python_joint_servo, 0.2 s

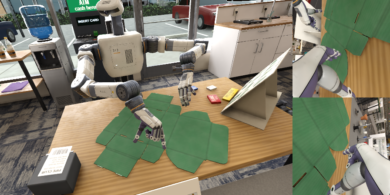R joints 75 8 -60 55 50 -62 -26, 765 -24 56, 36 -29 -89, 53 85 -6, 72, tips 15 -12 123, 15 105 124, 6 43 74, -10 40 67, -21 39 60. L joints 75 70 -75 120 67 -55 -14, 539 274 57, 36 29 -89, -53 85 6, 96, tips 15 12 123, 21 -106 124, 4 -106 125, -13 -107 122, -28 -104 102. Torso joints 558. Base. Camera 1178 -124 528, -83 20 -53, 28 96 -7
right.servo_j([1.312, 0.135, -1.056, 0.961, 0.877, -1.089, -0.459])
right.gripper.move(0.072)
right.move_thumb(0.015, -0.012, 0.123)
right.move_index(0.015, 0.105, 0.124)
right.move_middle(0.006, 0.043, 0.074)
right.move_ring(-0.010, 0.040, 0.067)
right.move_little(-0.021, 0.039, 0.060)
left.servo_j([1.301, 1.230, -1.309, 2.088, 1.166, -0.961, -0.242])
left.gripper.move(0.096)
left.move_thumb(0.015, 0.012, 0.123)
left.move_index(0.021, -0.106, 0.124)
left.move_middle(0.004, -0.106, 0.125)
left.move_ring(-0.013, -0.107, 0.122)
left.move_little(-0.028, -0.104, 0.102)
torso.move(0.558)
base.move(0.000, 0.000, 0.000)

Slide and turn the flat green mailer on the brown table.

right.servo_j([1.288, 0.133, -1.061, 0.955, 0.865, -1.065, -0.459])
right.move_index(0.016, 0.106, 0.124)
right.move_middle(0.007, 0.043, 0.074)
left.servo_j([1.267, 1.227, -1.321, 2.084, 1.127, -0.930, -0.229])
